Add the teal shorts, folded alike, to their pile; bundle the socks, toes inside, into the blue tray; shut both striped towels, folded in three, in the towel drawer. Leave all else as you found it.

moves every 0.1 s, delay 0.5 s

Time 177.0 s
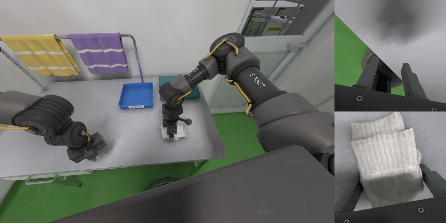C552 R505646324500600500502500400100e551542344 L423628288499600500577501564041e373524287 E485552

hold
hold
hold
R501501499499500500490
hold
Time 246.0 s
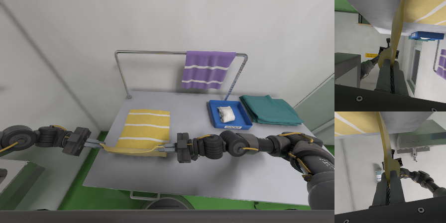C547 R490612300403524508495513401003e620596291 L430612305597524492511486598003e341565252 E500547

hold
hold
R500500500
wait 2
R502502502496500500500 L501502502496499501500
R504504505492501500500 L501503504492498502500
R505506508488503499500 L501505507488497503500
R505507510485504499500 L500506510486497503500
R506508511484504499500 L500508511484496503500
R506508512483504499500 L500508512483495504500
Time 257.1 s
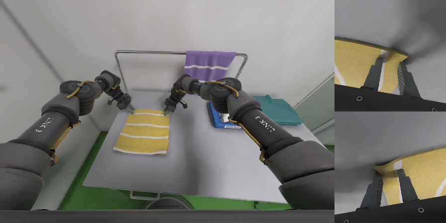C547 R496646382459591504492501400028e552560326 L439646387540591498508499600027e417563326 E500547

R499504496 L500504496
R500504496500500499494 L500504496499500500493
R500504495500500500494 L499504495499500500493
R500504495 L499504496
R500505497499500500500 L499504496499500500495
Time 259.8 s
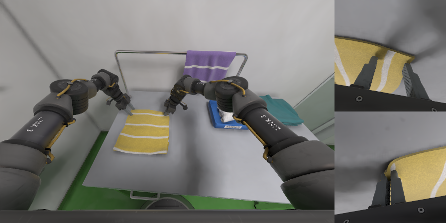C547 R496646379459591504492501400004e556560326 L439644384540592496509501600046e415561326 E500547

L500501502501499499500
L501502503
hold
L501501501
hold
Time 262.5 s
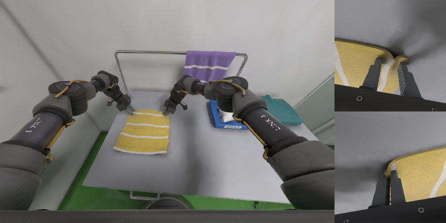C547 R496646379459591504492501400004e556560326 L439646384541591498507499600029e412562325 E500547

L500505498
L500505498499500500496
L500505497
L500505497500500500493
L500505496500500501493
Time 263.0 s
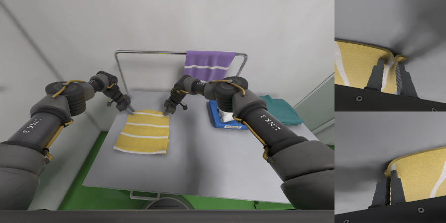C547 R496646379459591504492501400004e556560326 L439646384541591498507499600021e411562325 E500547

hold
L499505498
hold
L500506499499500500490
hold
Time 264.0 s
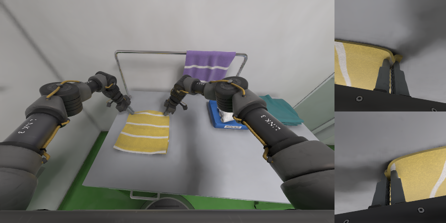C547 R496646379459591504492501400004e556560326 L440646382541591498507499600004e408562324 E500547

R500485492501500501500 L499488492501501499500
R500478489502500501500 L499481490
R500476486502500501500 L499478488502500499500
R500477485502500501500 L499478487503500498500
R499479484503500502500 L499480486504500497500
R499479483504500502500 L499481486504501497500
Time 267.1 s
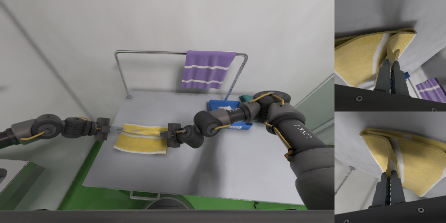C547 R492633328442565549494556418004e595576317 L434634337565565540507443582004e347569267 E500547

L500502498
hold
hold
hold
hold
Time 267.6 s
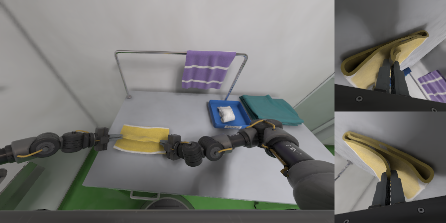C547 R491640322440559555495565425004e600596306 L434640332568558545506434575004e345571262 E500547

R500500500
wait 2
R500497500501500500510e499498502 L501496501500500500510
R500495500501500500514 L501493501501500500513
R500493499501500501500 L501491500501500499500
R500493497501499501513 L501493496501500499512
R499495491500499502500 L500495491500501499500
R499496487500499502500 L499497486500502499500
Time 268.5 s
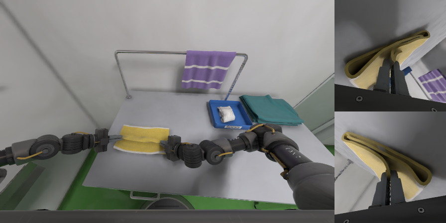C547 R491640322440558556494566425004e600598304 L434641331568557545506434575004e345572261 E500547

R500497484500499502500 L498498484500502498500
R500496485501498501500 L498497484500501498500
R500495486501498502500 L498496485500501498500
R500494487500499502503 L498495486500502498503
R501494488500499502500 L498494487
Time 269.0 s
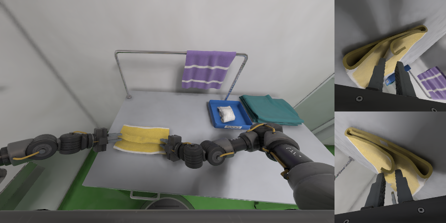C547 R491638319439556556494567426019e601600302 L434638329569556545506433574018e344570259 E500547

R502493490500499501504e502506494 L498493488499501498504
R503492492498499502500 L497492490498501499500
R503491494496499502500 L496491492496501499500
R503490496495499502500 L496490494494501499500
R504489496494499501500 L496489494493501499503
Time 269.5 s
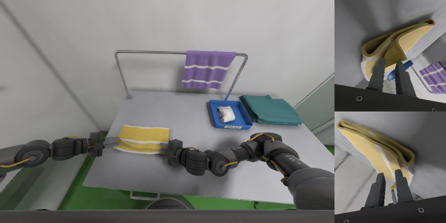C547 R491636313436554554494567426019e602606297 L433636323572554544506433574018e342567255 E500547

R505488495494499501503 L495488495494501499500
R505487496494499501500 L494487496494501499500
R505490496495499501500 L495489498495501499500
R504492498496499501500 L497491499
L498496500498501500500
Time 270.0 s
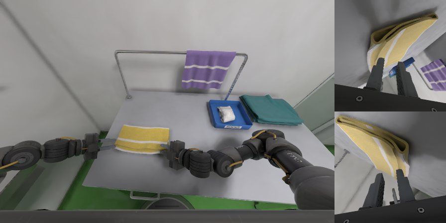C547 R492631309433555551493563423023e603596304 L431631317574555539506438578025e341562251 E500547

hold
R500500499 L500499500
hold
hold
B500500495
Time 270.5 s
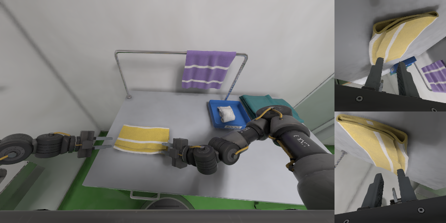C547 R494626308432557545493557418026e602580312 L429627316575557534506443582025e340559249 E500547

B500500481
R501500500 L501500501 B500500463
L502500501 B500500453
B500500455
B500500470
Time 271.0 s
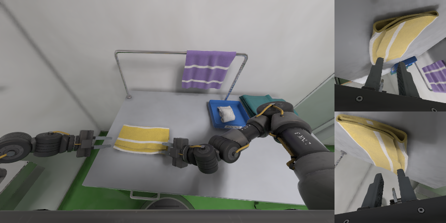C547 R494626307431557545493556418026e602578313 L429626316575558533507444583025e340559249 E500547

hold
hold
R498500500 L498500499
hold
hold
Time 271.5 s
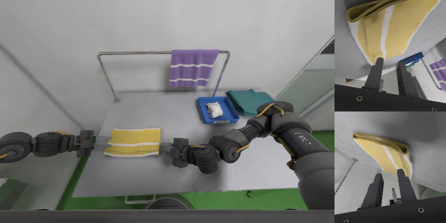C547 R494626307431557545493556418026e602578312 L429626316575558533507444583025e340559250 E500547

hold
hold
R507492507498501502500 L504491503498497497500
R515482514496502505503 L509482507497494495504
R524471523495503508500 L515470511495490492500
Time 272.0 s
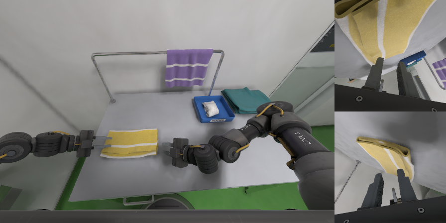C547 R494626308431557545493556418026e602578314 L429626316575558533507444583025e340559249 E500547

R529465527493504510503 L518464513493487490506
R532462531492504512500 L519461515493485488500
R531463531492504512500 L519464516493485488500
R530469529492504512500 L518469516493486488500
R528474528493504511504 L518474517493486488504
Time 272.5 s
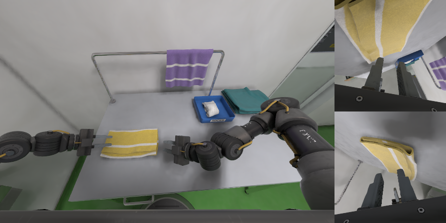C547 R497623310430556545490554417029e605571314 L430623317575556535502446584025e340559249 E500547

R527483528497503508500 L517482517496489491500
R525489526502501504500 L516489517501493496500
R524494524508498499500 L516494517508499503500
R524496524514495495503 L516496517513503508503
R524497523517494492500 L516497517516505510500
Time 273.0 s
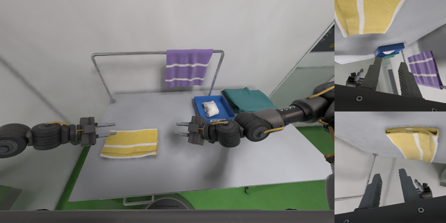C547 R511606324423548543476540412032e625549304 L439606324575547546473459587031e340559252 E500547

R523497522518494492500 L515498517517506511500
R522497521518495492500 L515498518517506511500
R522498521518495492503 L515498518516505511503
R522498521518495492500e507498491 L516497518516505510500e511508522
R521498520518494492500 L515497517516506510500
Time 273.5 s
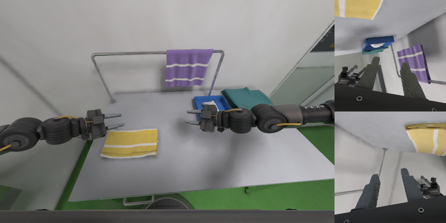C547 R524600336421541545474545414039e636547292 L447600333573542555464455582038e344564261 E500547

R520498519518494492500 L514497518517506510500
R519498518518494492503 L514499518517506511503
R518498518517495492500 L514499518516505511500
R518498518518495492500 L514498518516505511500
R518498518518495492500 L514498518516505510500
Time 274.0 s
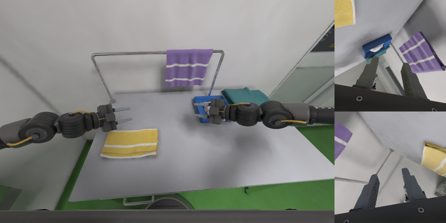C547 R535599346422538550490571430042e641547286 L455600341571538559482429568041e349569272 E500547

R518498517518494492503e504507495 L514498518516506510503
R517498517517494492500e503507497 L513499518516506511500
R516499518517494492500 L512498518517506511500
R514499518518494492500 L512498518517505510500
R513499518518495492503 L511499517516505510503
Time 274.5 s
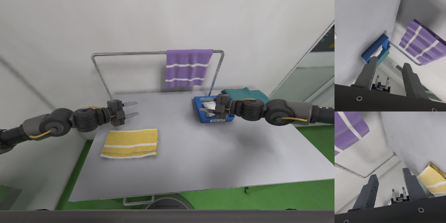C547 R545598356422533553509590457045e643548282 L463598351571533562504410544044e356575282 E500547

R513499517518495492500 L511500518516505511500
R513499518517496491500 L511500518516505512500
R513500518517497490500 L510500518515503513500e512501514
R513501518517497489500 L509500517515502513500e512499514
R513501518517498489500 L509501518515502513500
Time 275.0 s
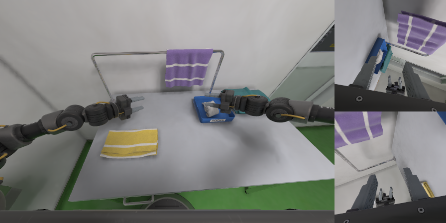C547 R553597364421529554524596484048e643549282 L468597359572529564521404519047e361578288 E500547

R513502518516498489503 L509502517515502513504
R512502518516498489500 L509502518515502513500
R512502518517498489504 L509503518515502514505
R512502518517498489500 L509504518515502514500
R511503518517498489500 L509504518515502514500
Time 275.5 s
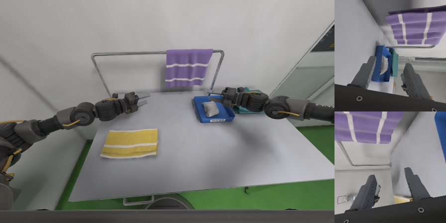C547 R559597373422526557540591514051e642550284 L474598368571526566541409491050e367580294 E500547

R511504518517498489500 L508504518514502513500
R511504518517498489500 L508504518515503513500
R511504517516498489500 L508505517515503513503
R510504517516498489504 L508506517515502514500
R509504516517498489500 L508505517515502513500
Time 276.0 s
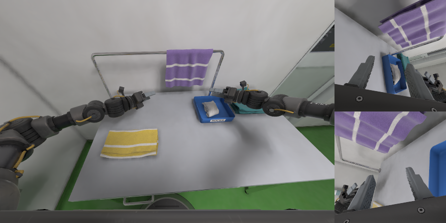C547 R566599382424524561556572541056e639551288 L479599377567523570561428466055e375582301 E500547

R508505516517497489505 L507506517515502513500
R508505517517498489500 L507506517514502513500
R508505517517498489500 L507506518515502514503
R507505517517498489500 L507506518515502514500
R507505516516498490500 L506507517515502513500
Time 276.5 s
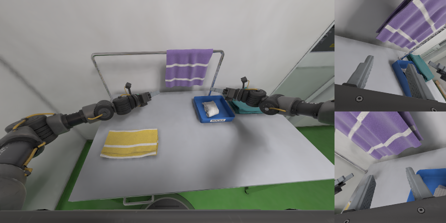C547 R571600390426521564565549559056e637554291 L483601385566521572571452449058e380583305 E500547

R505504513513498492500 L505505514512502510500
R503503509510499494500 L503504510508501507500
R502501504 L501501505504500504500
hold
R500500499500500500500
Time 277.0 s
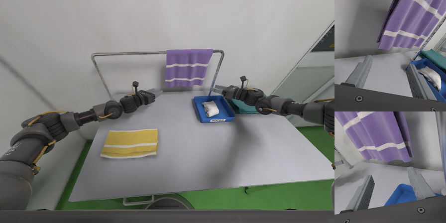C547 R575603398427517566568517571061e632559296 L486604394564516575577483438061e388584309 E500547

L500500499
hold
hold
R493501509500500500497 L505500507500501500496
R486503517500500500493 L511500514500501500492
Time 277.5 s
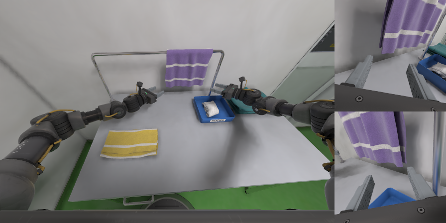C547 R577604402427514567568500574061e628562299 L488606398564514576576500436061e391585311 E500547

R481505523 L516500519
R482506523500500500497 L515501520500500500492
R482505522 L515500519
R483504520 L514499517
R488503513 L509499511
hold
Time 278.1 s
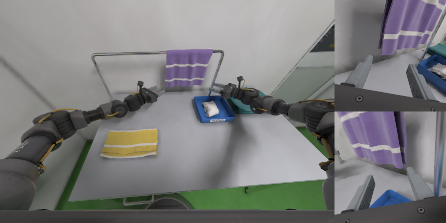C547 R574605405427514567567500574054e625564302 L490606401564514575576500435057e394585313 E500547

L500500500
hold
hold
hold
hold
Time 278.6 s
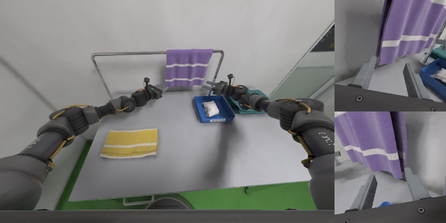C547 R566607415427514566567500574051e613570309 L497606409565514575576500435049e404584317 E500547

L499501500
L499500500
hold
hold
hold
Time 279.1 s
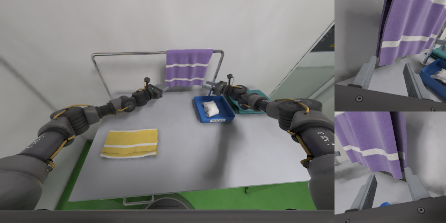C547 R566607415427514567567500574051e613570309 L497606409564514575576500435049e405584317 E500547

R496500504 L504501506
R491501508 L508502511
R488502510 L511502514
R488503511 L512503514
R489502510 L511502513
R488502510500500500496 L512502512500500500494
R489501510 L511501513
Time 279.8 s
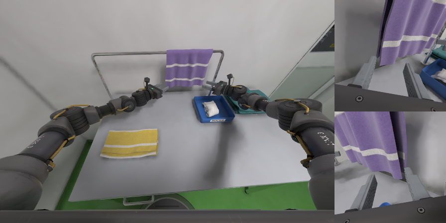C547 R565607416427514567567500574051e611571310 L498607411564514575576500435049e407585318 E500547

R489502509500500500487 L511502512500500500486
R493501506 L507501508
R498501502500501500492 L503500503500500500490
R502499498 L500499499500500500490
R503498496500500500490 L499499498500500500493
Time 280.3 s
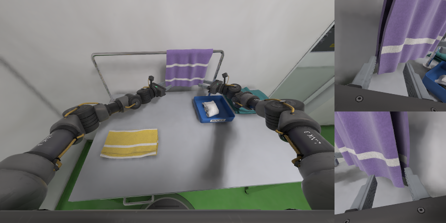C547 R560609421427514567567500574051e602575314 L503608417565514575576500435049e417584320 E500547

R504499496500500500492 L498499498500499500494
R504499496500500500492 L498500498500500500490
R505499496500500500494 L498500498500500500500
R505498496500500500482 L498499498500500500490
R503499497 L499499498500500500494
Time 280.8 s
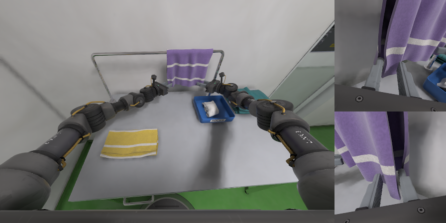C547 R558609423427514567568500574023e601576314 L506608420565514575576500435026e421584321 E500547

R501499498 L500499499500500500495
R501500499 L500500500
hold
hold
hold
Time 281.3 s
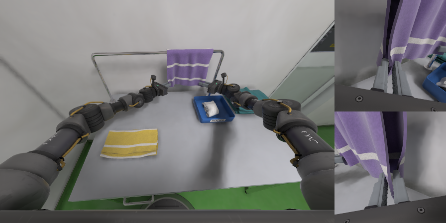C547 R560609421427514567568500574012e604575313 L505608419564514575576500435009e419584320 E500547

hold
hold
hold
hold
L500499499
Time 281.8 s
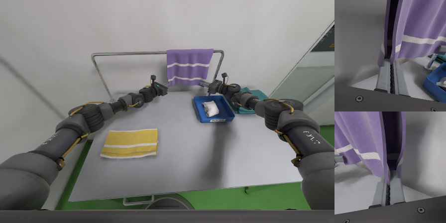C547 R560608421427514567568500574003e605574313 L505608419564514575576500435003e419584320 E500547

hold
hold
hold
hold
R500499499499499500500 L500499498
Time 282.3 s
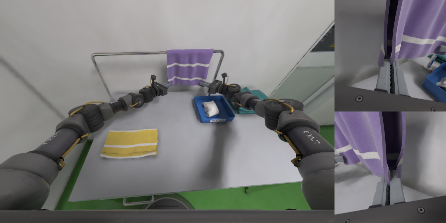C547 R560608421427514567568500574003e605574313 L505608419564514575576500435003e419584320 E500547

R501497493497498502500 L500497492497501497500
R502493486493498505500 L500494484494502493500
R502489477489496508500 L499490475491504489500e476499495
R502486473486495511500 L499488470488505487500
R502484475484495512500 L499486473486504486500
R501484480483497512500 L499485479485503486500
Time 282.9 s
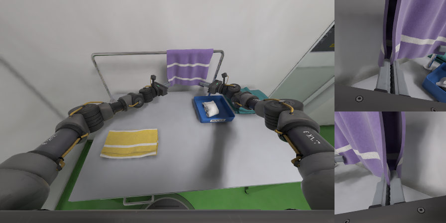C547 R560608420427514566567501574003e606573313 L505608418565514575576500435003e418584320 E500547

R501484485483498511500 L499485484485501486500
R501484486482499511500 L498484486485500486500
R501483488482500511500 L499484487484500487500
R501483488482500511500 L498483489484501487500
R500483489483500511500 L499483490484500487500
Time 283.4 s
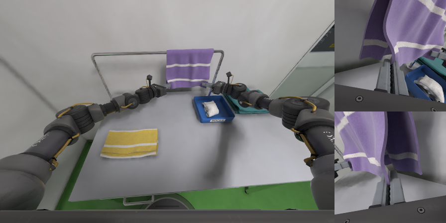C547 R561602410421515559561526575003e618566307 L504603407571514569570473433003e407584318 E500547

R501483490482500511500 L499483491484500486500
R501483491482500511500 L499482491484500486500
R500481492482500511500 L499482492485500486500
R499481492482500511500 L499481492485500487500
R500481493482500510500 L499482493484500487500
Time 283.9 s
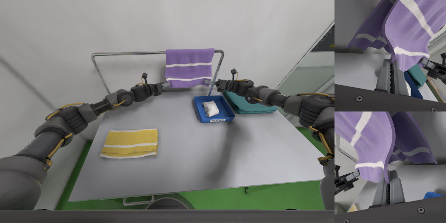C547 R562595404417516554552558563003e625560303 L504595400575516564560442444003e401583316 E500547

R500481493482500511500e506490496 L499480493484500487500
R499480494483500511500 L499480493484500487500
R499481494482500510500 L499480494484500487500
R499480494481500509500 L499480494483500488500
R499480494481501508500 L499480494483500489500
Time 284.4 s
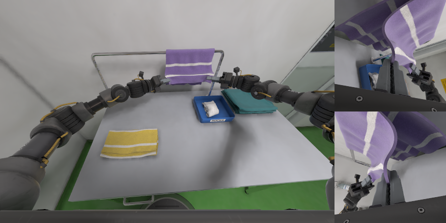C547 R562587400415516550540580544003e628557300 L503587396578515561546420461003e399583315 E500547

R499479494481501508500 L498479494483500489500
R499478494481501508500 L498479494483500489500
R499478495481500508500 L498479494482499489500
R499478495481500508500 L498478494482499489500
R499478495481500508500 L498478495483500489500
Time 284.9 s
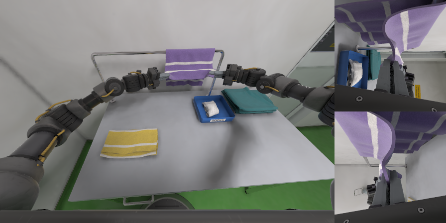C547 R561576397412515545523596513003e630552298 L503576393581515556525404489003e398580316 E500547

R499477495481501508500 L498477495483500489500
R498477496481501508500 L498477495483500489500
R499476496481501508500 L498476496482499489500
R499476496481500508500 L498476496482500489500e501486504
R499476496481500508500 L498475497483500489500
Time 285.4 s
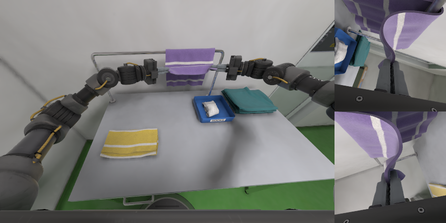C547 R561567394410516541511598485003e631548297 L502567390583516553508402516003e398577317 E500547

R498476497482500508500 L498476497484500490500
R499480497485501507500 L498480497486500491500
R500485498489501505500 L499485498490500494500
R500492499494500503500 L500492499494500497500
L500496500498500499500
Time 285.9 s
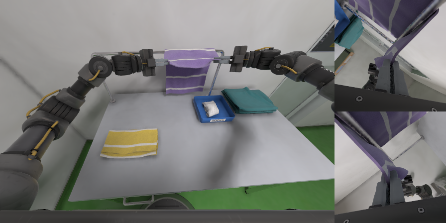C547 R560556392409516537497589454003e631545297 L501556388586515548491411545003e398573318 E500547

hold
L499500500
hold
L500500499
hold
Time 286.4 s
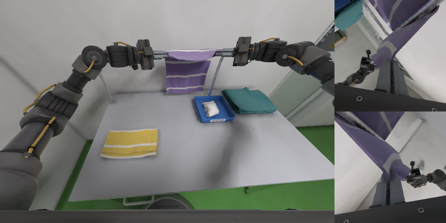C547 R560547391407514534488576436003e631543298 L500548387588514545480424562003e399569320 E500547

hold
hold
hold
R500492499497500501500 L499492499498499498500
R499483499495501502500 L499483499495499497500
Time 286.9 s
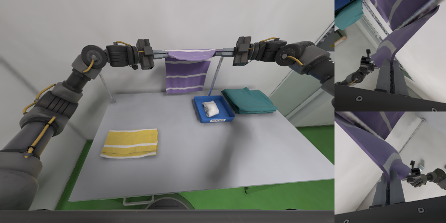C547 R560547391407514534488576436003e630543298 L500548387588514545480424562003e399569320 E500547

R499472498492501502500 L498472499492499496500
R498466498490501503500 L497466498490499495500
R498462498488501504500 L496463498489499494500
R497462499488501504500 L496462499489499494500
R497463499488501504500 L497463500489499495500
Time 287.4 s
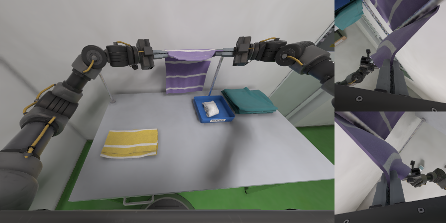C547 R560546391407514534487574434003e630542298 L500546387588514546479425563003e399568320 E500547

R497463500489501504500 L497462500489499495500
R497463500489501504500 L497463499489499494500
R497462499489501504500 L496463500490499494500
R496462500489501504500 L496463500490499495500
R496462500490501503500 L496463500491499495500
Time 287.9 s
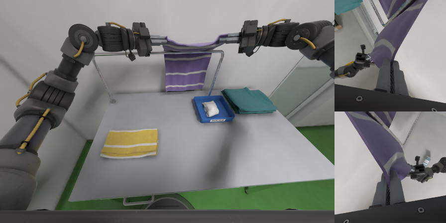C547 R559529391407514533482561423003e627533300 L499530387588514545472439574003e402556323 E500547

R496463501491501503500 L496462500492499496500
R496463501493501502500 L495463502494499496500
R496463502493501502500 L495462502494499497500
R496462503494501502500e475472503 L496464502494499497500
R495463503493501502500 L495462503494499497500
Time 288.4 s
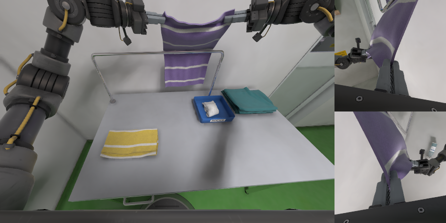C547 R557511391406514532477544413003e620522302 L497511387589514543466456583003e406542324 E500547

R495464503494501502500 L496464503494499497500
R496470503495501502500 L496470503495499498500
R497479502497501501500 L497479502497499498500
R498489501498501501500 L498489501
hold
